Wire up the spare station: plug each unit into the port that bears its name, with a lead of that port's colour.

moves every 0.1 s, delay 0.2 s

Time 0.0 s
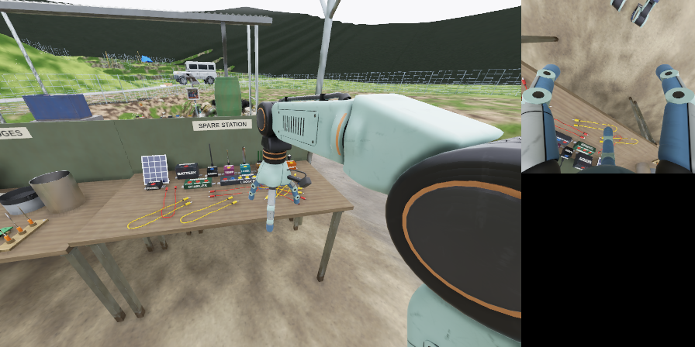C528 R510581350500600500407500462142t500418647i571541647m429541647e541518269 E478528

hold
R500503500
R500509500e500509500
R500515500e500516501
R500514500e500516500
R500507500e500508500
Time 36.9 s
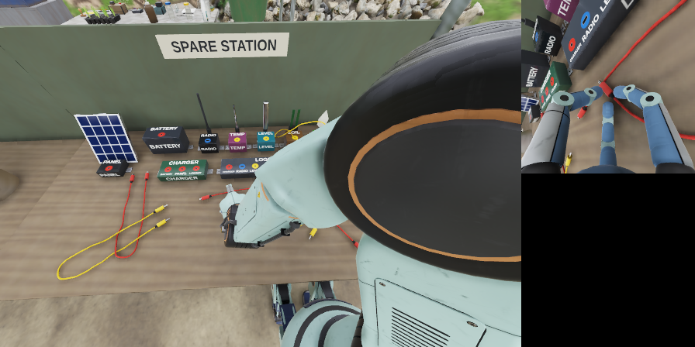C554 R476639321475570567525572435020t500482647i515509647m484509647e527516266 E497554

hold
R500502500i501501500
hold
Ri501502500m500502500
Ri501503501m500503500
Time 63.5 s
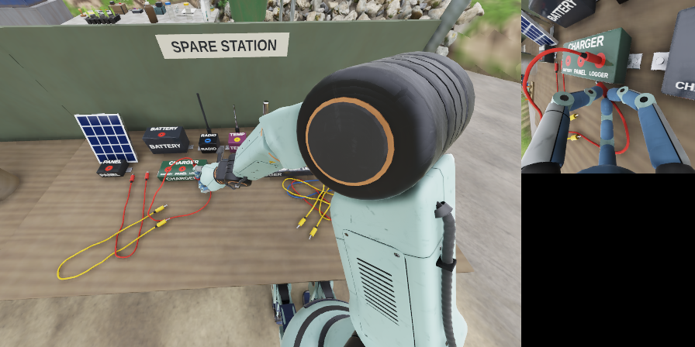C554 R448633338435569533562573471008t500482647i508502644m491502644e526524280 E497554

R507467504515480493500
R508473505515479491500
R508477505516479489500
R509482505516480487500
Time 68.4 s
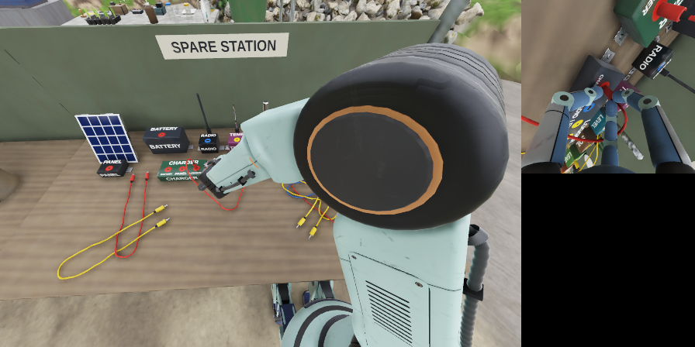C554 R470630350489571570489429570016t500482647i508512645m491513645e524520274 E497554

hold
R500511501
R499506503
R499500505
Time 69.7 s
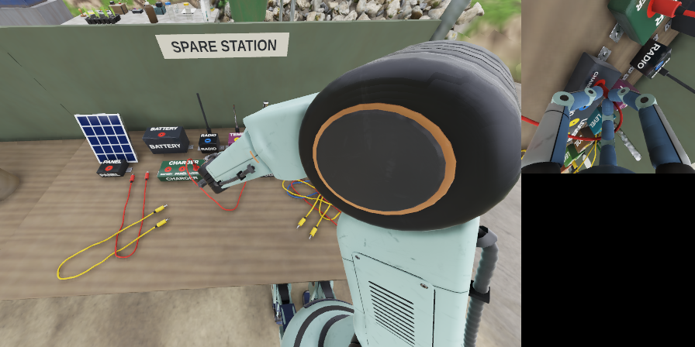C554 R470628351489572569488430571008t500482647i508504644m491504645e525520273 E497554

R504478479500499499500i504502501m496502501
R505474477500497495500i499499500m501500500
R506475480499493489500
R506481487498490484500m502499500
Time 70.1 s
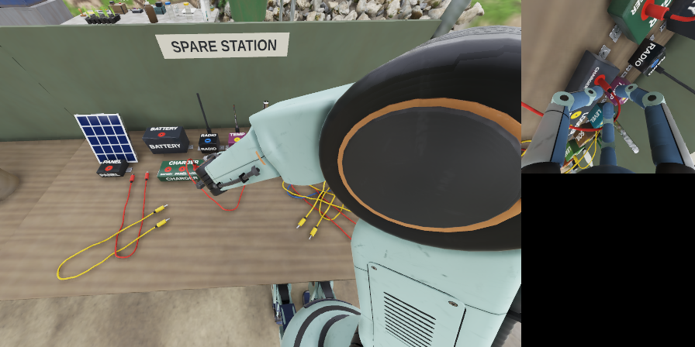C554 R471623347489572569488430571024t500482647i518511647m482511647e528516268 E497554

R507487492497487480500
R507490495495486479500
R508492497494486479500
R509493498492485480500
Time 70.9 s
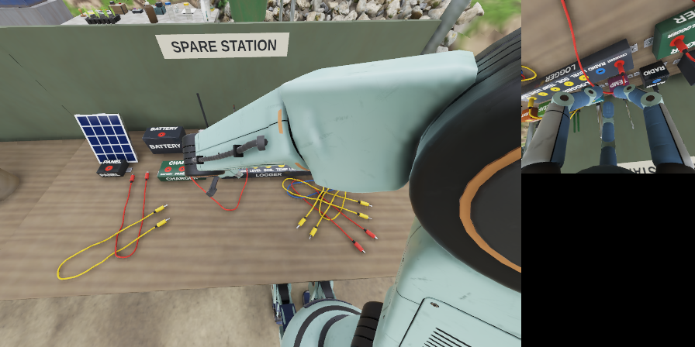C554 R478611339504581558433459562020t500482647i516509647m484509647e535511262 E497554

R521494500486483487500
R525495500485484489500
R529495499484484491500
R534495499484484493500
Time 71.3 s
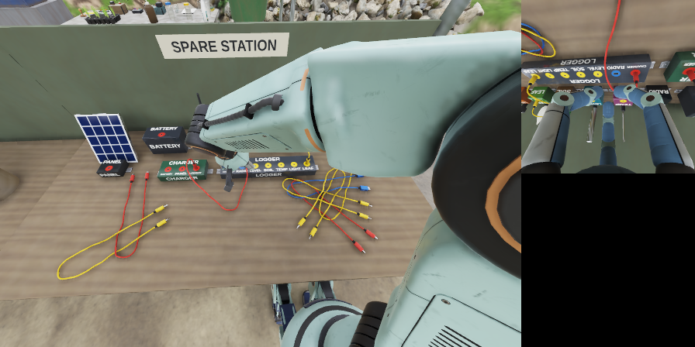C554 R486608338511589543413487548020t500482647i516509647m485509647e538511261 E497554

R538497500485485496500
R543498500485487498500
R548498499486490499500
R551500499488494500500
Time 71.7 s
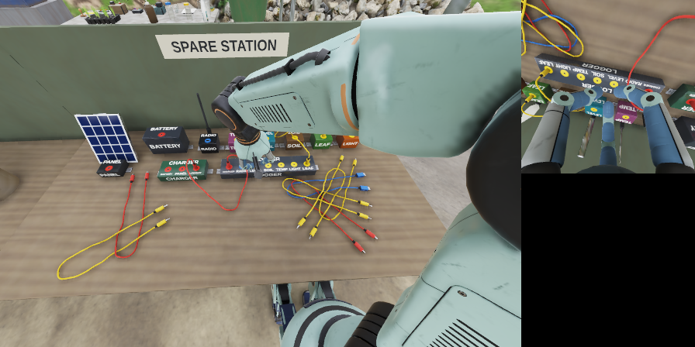C554 R501606338512596524404505528020t500482647i516509647m485509647e543510261 E497554

R555501499489496500500
R557502499491500501500
R556503498493503501500
R555504498495503500500
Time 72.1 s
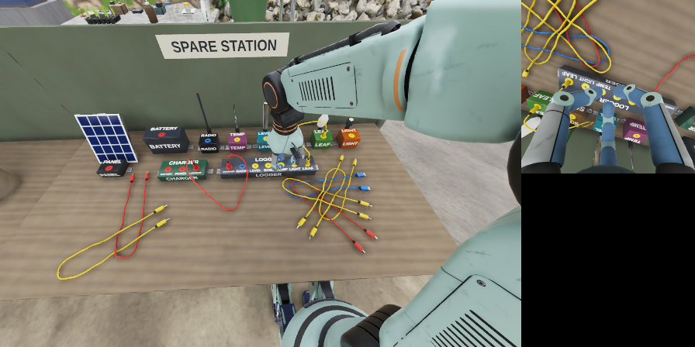C554 R523606337510599507402508516020t500482647i516509647m485509647e548509259 E497554

R552504498
R545504499499501499500
R533503499
R519503499
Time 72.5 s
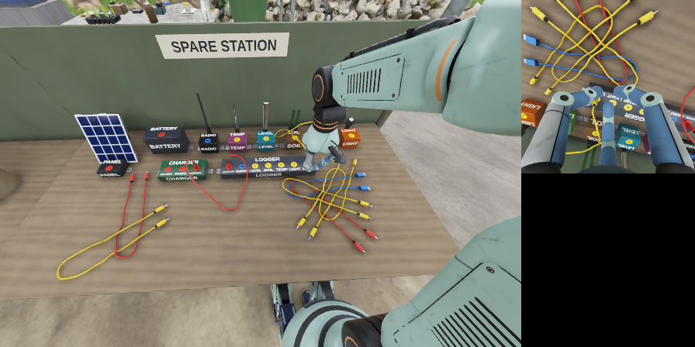C554 R547608336508600499402508519020t500482647i516509647m485509647e552508258 E497554

R509501500
hold
R500500500
hold
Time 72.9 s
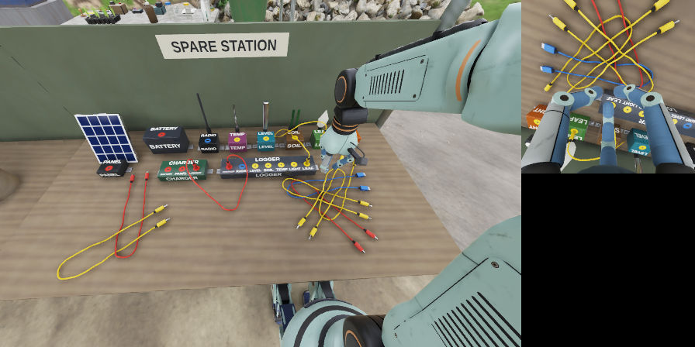C554 R557609335508600499402508519020t500482647i516509647m485509647e553508258 E497554

R500500500
hold
hold
R498497496499511502500
R496495492498523504500
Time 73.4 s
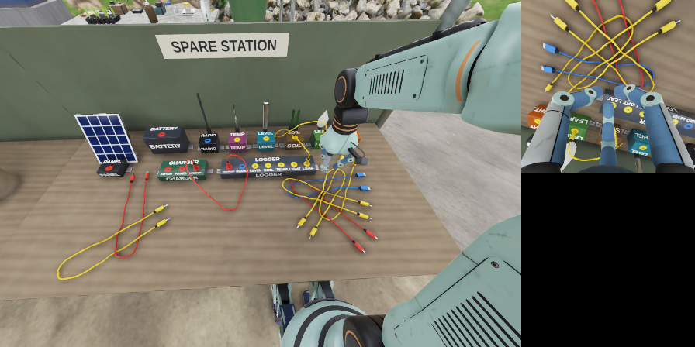C554 R557609335509600499402509519020t500482647i516509647m485509647e553508258 E497554

R496497490496530504500
R496501489494531504500
R495503489492532504500
R495505488491532504500
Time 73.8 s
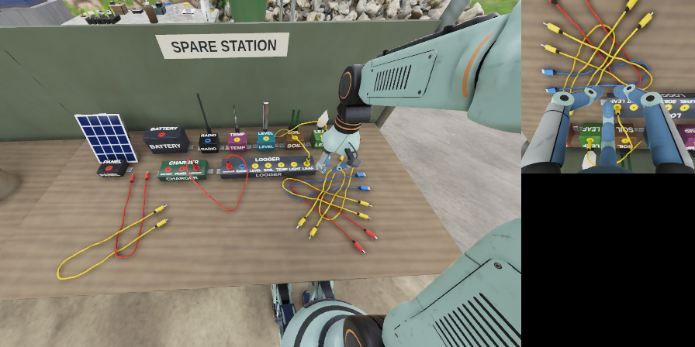C554 R555607332502600493414506551020t500482647i516509647m485509647e553508258 E497554

R495506488490531504500
R495507488489531503500
R495508488487532502500
R495509488486531501500
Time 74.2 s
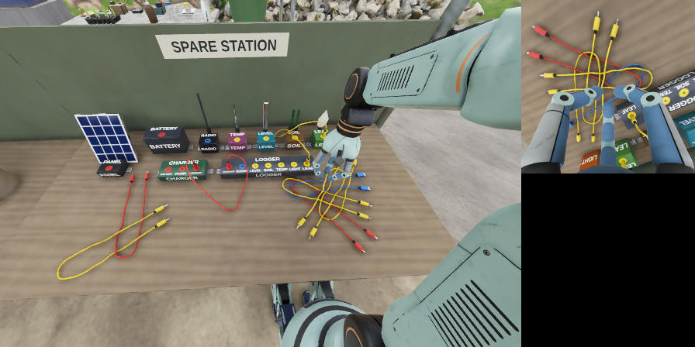C554 R552609326490598481447511584020t500482647i516509647m485509647e554509260 E497554

R495510488485530500500
R494511488484530500500
R495513488482529500500
R496514488481527499500
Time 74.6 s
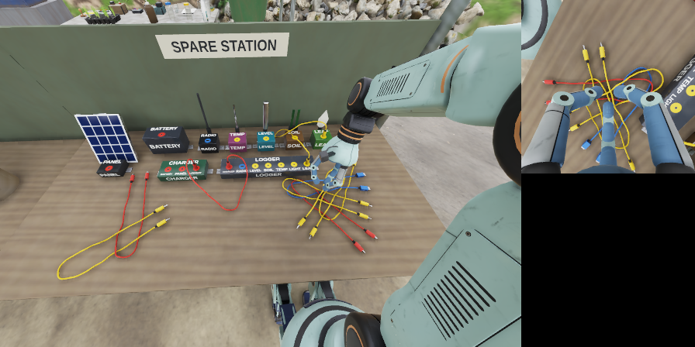C554 R550613320477592468490531595020t500482647i516509647m485509647e555511266 E497554

R496516489480527499500
R495517489479526498500
R495520489478524498500
R496523490478522498500
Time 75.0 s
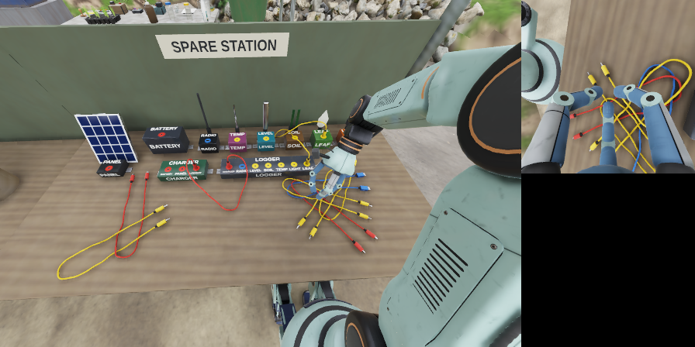C554 R547620315462581455528557577020t500482647i516509647m485509647e558515274 E497554

R497526491486514499500
R498526494495505500500
R498517496
R499509499
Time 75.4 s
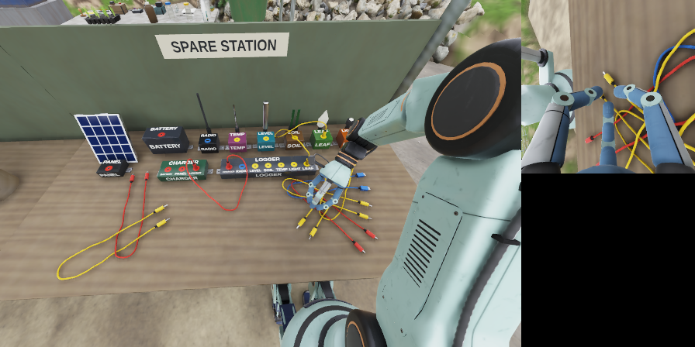C554 R545629310451569447547572551020t500482647i516509647m485509647e561522284 E497554

hold
hold
R500500500
hold
hold
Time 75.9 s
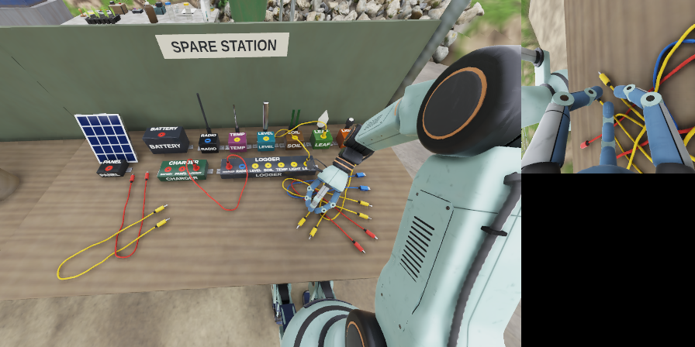C554 R545633310451569447547572551020t500482647i516509647m485509647e562524287 E497554

R495506493500501500500
R491512487500502500500
R489513486
R490512488
R492512492
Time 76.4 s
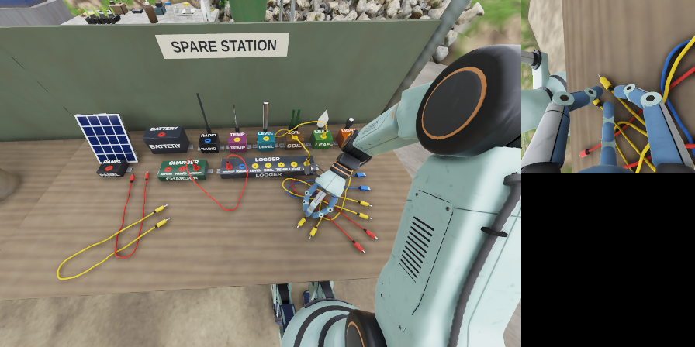C554 R542636306450569448547572550020t500482647i516509647m485509647e561524287 E497554

R495511495
R499508498
R500506499
R499505499i500504501m498505501
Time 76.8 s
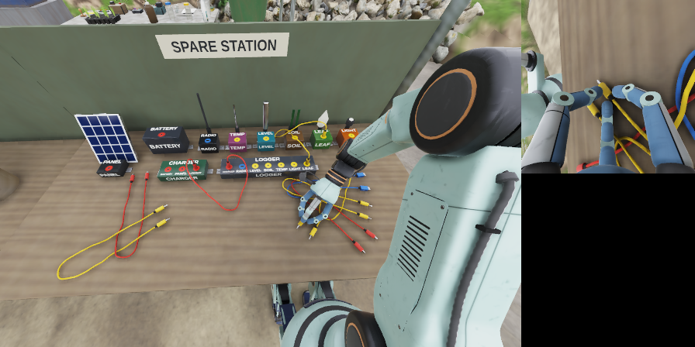C554 R539640303450569448547572551017t500482647i515506646m486506646e560525288 E497554

Ri501506502
Rm497507502
Ri502508502m497508503
Ri489498499m512497498
Ri481495491m519495492
Rm517496492
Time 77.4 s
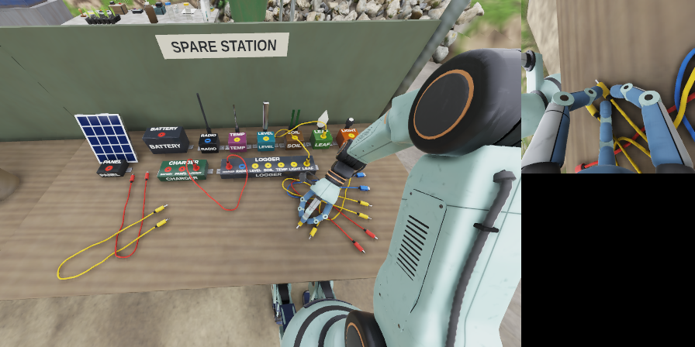C554 R540641304450569448548572551016t500482647i515504645m485504645e561525289 E497554

Rt500501500i488499495m511499495
Ri489500495
Rt500502499i489501495
Ri489501495
hold
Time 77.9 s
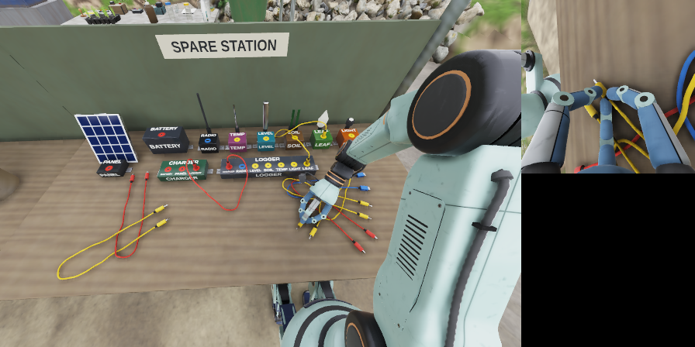C554 R539642303450569448547572550008t500482647i509501644m492501644e561526289 E497554

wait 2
R500486503503500501500
R500472506508499502500
R500466509517498505500
R500468513526497508500
R500472515530495508500
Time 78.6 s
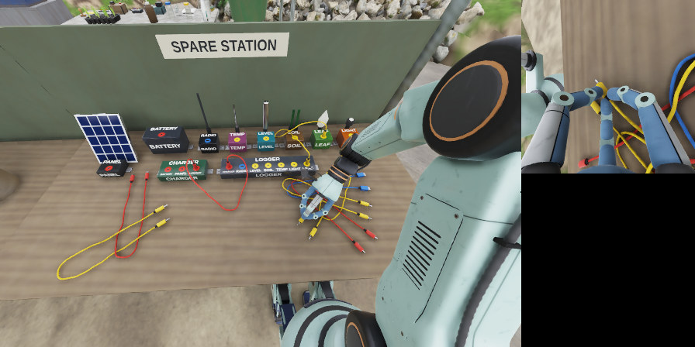C554 R539634305449572453545568557008t500483646i509502644m492502644e560522284 E497554

R500475517531494506500
R499478519531493505500
R498480520531491503500
R498483520530490501500
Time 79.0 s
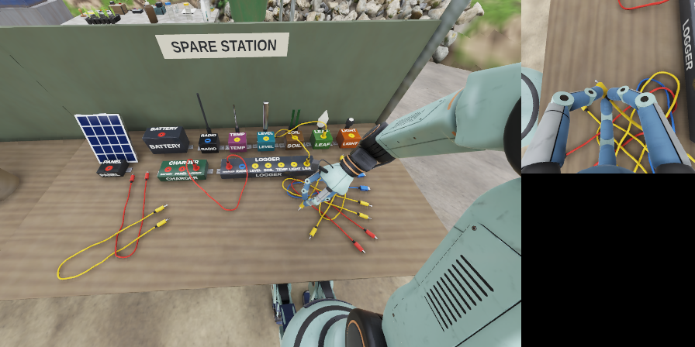C554 R539623313443581484533540585008t500483646i509502644m492502644e558511266 E497554

R498485521530489499500
R498487522530489497500
R498488523529488495500
R498489524529487493500
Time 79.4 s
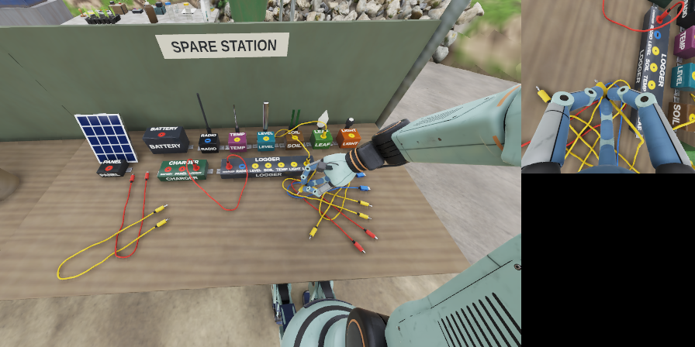C554 R538615323443581512518498598008t500483646i509502644m492502644e555507254 E497554

R498491525528487492500
R497493525526487490500
R497495526525487488500
R497498526523487486500
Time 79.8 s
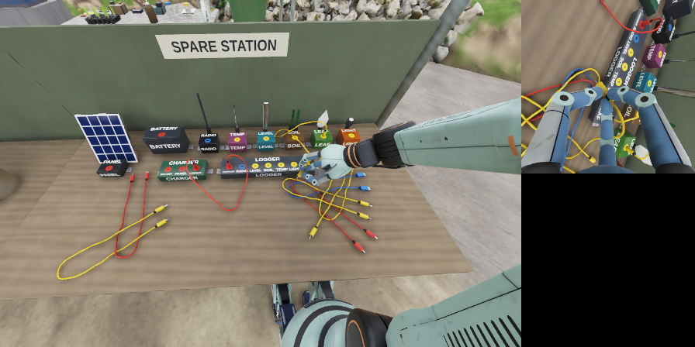C554 R537611334447577535497457590008t500483646i509502644m491502644e554506249 E497554

R497501528523487485500
R497507528520487484500
R498513527516488483500
R498519521510492489500
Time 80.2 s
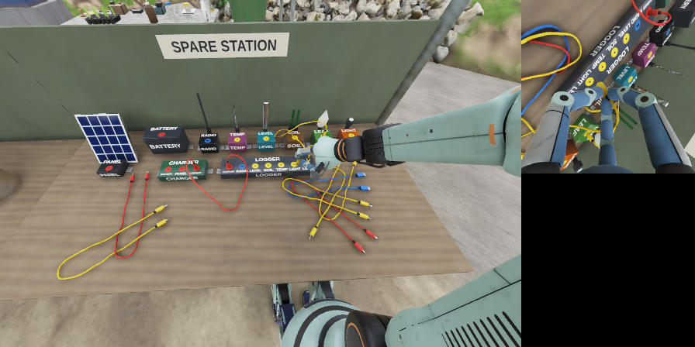C554 R536611347454573551469433568008t500483646i509502644m491502644e554506251 E497554

R499521514
R500516507
R500508502
hold
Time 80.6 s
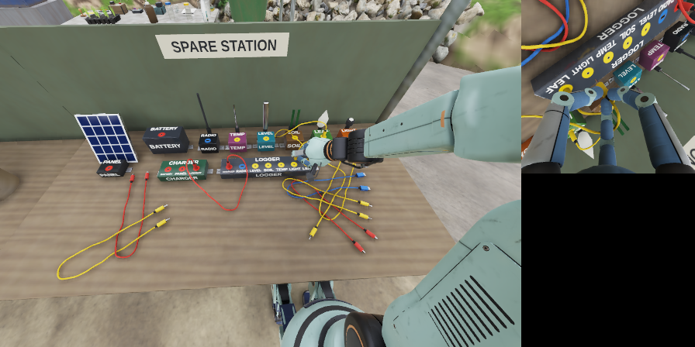C554 R536619355458572555454431556007t500483646i509502644m491502644e555509261 E497554

R500501500
R500501500
hold
hold
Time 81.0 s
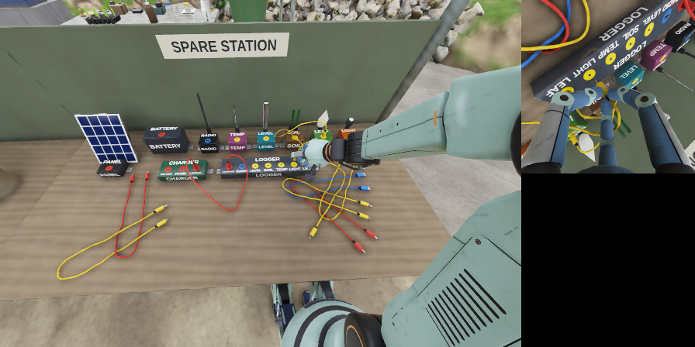C554 R536620355458572555454431556007t500483646i509502644m491502644e555510263 E497554

R500505500497500498500
R500509500494500496500
R500508502496500496500
R500505503
R500505503
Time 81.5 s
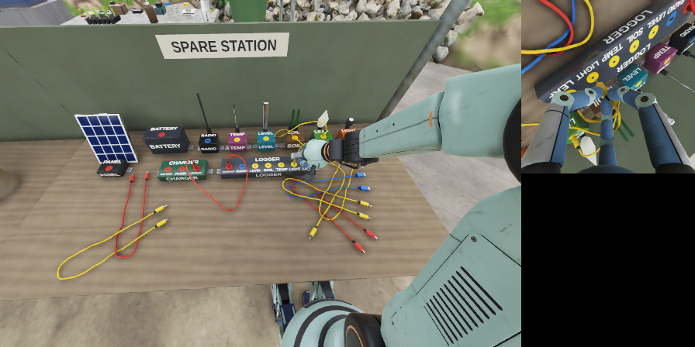C554 R536622355460576552452435559007t500483646i509502644m491502644e555510264 E497554

R500505504
R501506502
R501507499
R501505498
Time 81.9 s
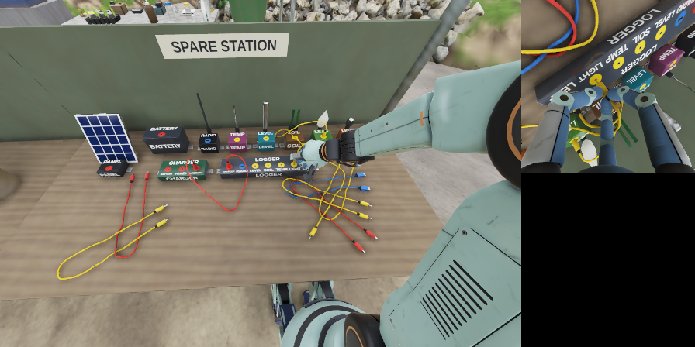C554 R536625356462577551451436559007t500483646i509502644m491502644e555511267 E497554

hold
hold
R500505499
R501510498
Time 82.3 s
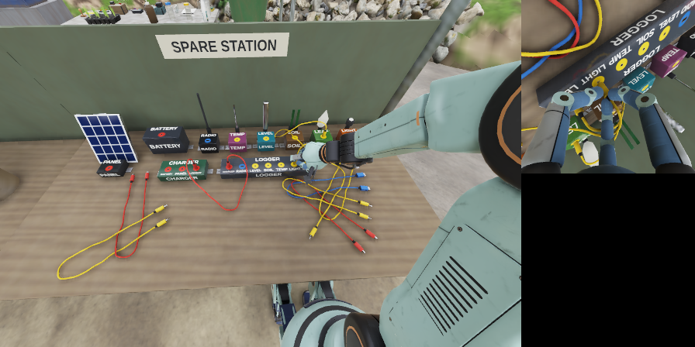C554 R536626356462577551451436559008t500483646i509503644m492503644e555512268 E497554

R501513498
R501514498
R501515498i489494494m511494494
R501515498i489493494
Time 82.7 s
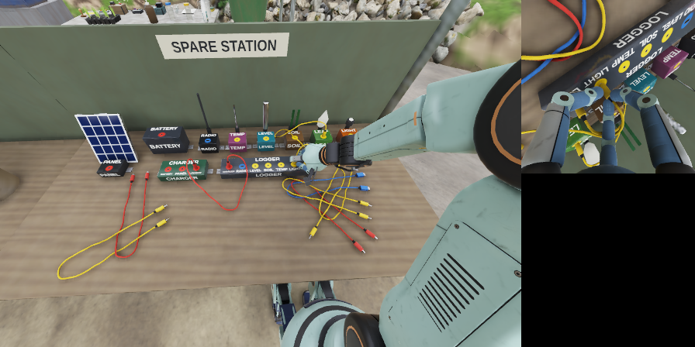C554 R537628356461576552451436559010t500483646i509507645m492506645e555512269 E497554

R501515499
hold
hold
hold
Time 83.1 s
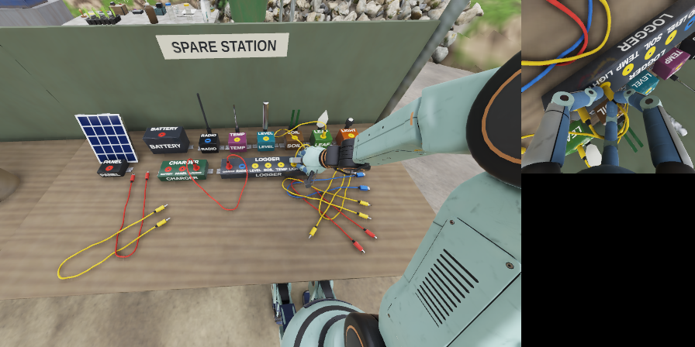C554 R537630355461576552452435558016t500483646i509514645m491513645e555513271 E497554

R497507503
R496501504
R495498505
R496497504
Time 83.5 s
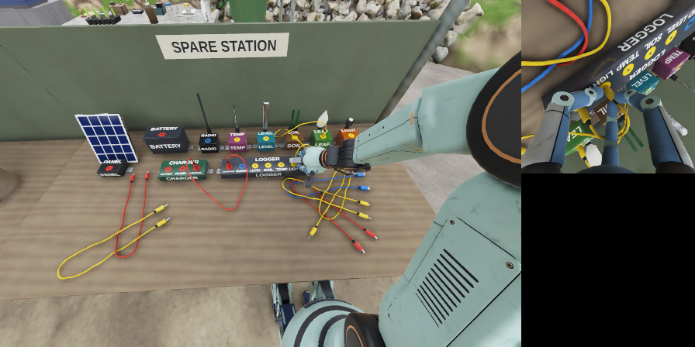C554 R537630355461576552452435558015t500483646i509513645m492512645e555513271 E497554

R497498502i489496495m511496495
Ri489500495m511499495
Ri489501496
R500500501m512500495
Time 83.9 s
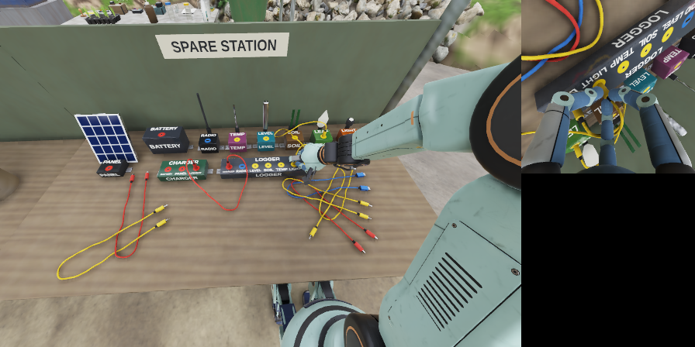C554 R536628356462577551451436559008t500483646i509504644m491503644e555513269 E497554

hold
hold
R500500500t500499500i507505502m492506502
R501497498t500499501i509506503m491507503
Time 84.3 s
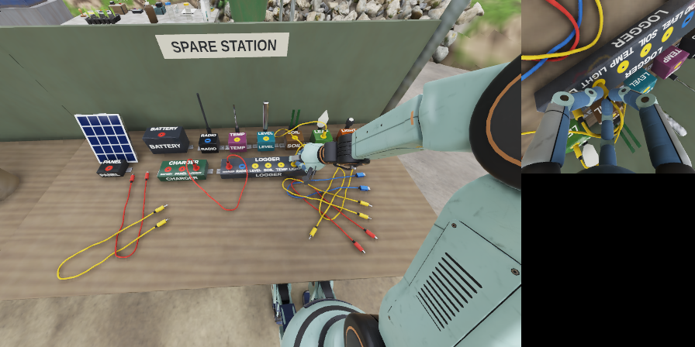C554 R536628356462577551451436559008t500483646i509504645m491503644e555513269 E497554

R506486491i509506503m490508503
R511475484i504502501m496503501
R514464481499497499500i500500499m500501500
R514460481498494498500m502499500
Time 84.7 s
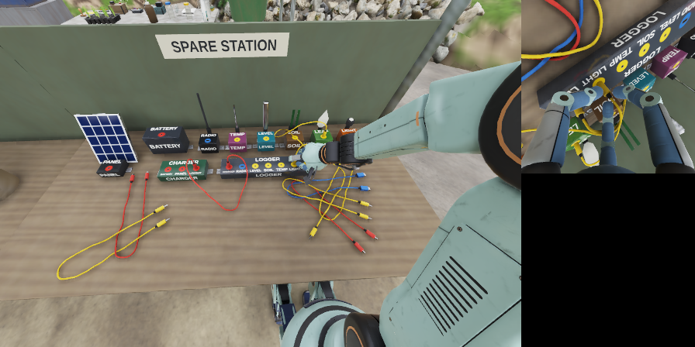C554 R537625354462577551451436559021t500482647i516509647m484509647e555511266 E497554

R512464485494489494500i499499500
R509472490490486490500m501499500
R510480491487485485500
R511484490486486481500
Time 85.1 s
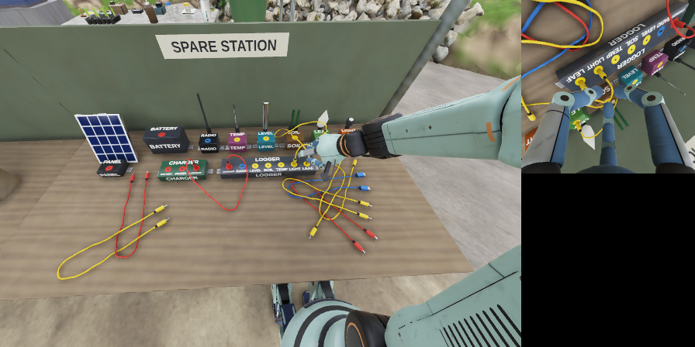C554 R542610347460580545443440557021t500482647i516509646m484510647e554506252 E497554

R513489488485488478500
R514494486485491476500
R517498483485493474500
R519502481485495473500
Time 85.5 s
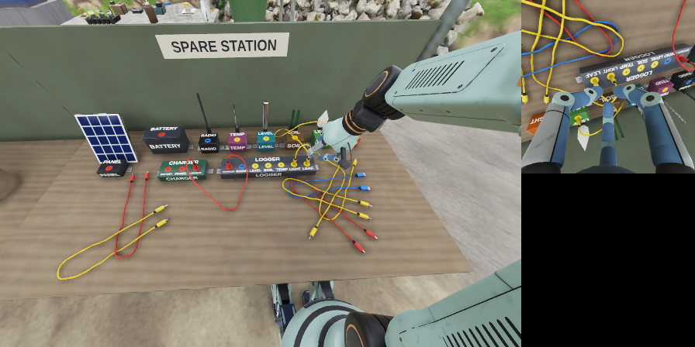C554 R547603342476595521420469552020t500482647i516509647m484509647e554506251 E497554

R521507479486496472500
R523512477486496471500
R524517475486496471500
R525522474486496472500
